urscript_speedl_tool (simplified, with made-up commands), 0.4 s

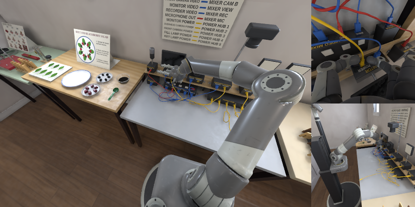R 134 580 729, -23 79 57, -82 -47 33, 16, tips 0 -20 158, 30 124 157, 0 19 160, -30 124 158. Base. Head 16 52. Camera 700, 0 79 62, 100 0 0

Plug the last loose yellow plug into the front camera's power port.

speedl(in_tool([0.038, 0.014, -0.047, 0.00, 0.00, 0.00]), a=5)
rq_move(231)
set_thumb([0.000, 0.003, 0.001])
set_index([0.000, 0.000, 0.000])
set_middle([0.000, 0.000, 0.000])
set_ring([0.000, 0.000, 0.000])
set_base([0.000, 0.000, 0.000])
set_head([0.00, 0.00])
